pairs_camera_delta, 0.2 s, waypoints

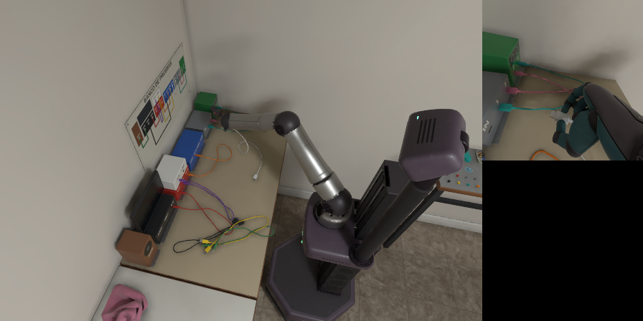R -69 -180 1583, -30 42 86, 56 -65 51, 5, tips 18 32 106, 18 60 108, 6 45 63, -10 43 56, -22 42 50. Base. Camera 1220, 0 -63 -78

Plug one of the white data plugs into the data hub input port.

position x=-2 y=+2 z=+3 rotation rx=-0.1 ry=-0.8 rz=-0.1 grip=-5 thumb thumb_x=+1 thumb_y=+7 thumb_z=-3 index index_x=+1 index_y=-9 index_z=-5 middle middle_x=+0 middle_y=+0 middle_z=+0 ring ring_x=+0 ring_y=+0 ring_z=+0 little little_x=+1 little_y=+0 little_z=+1 | base forward=+0 left=+0 turn_left=+0.0
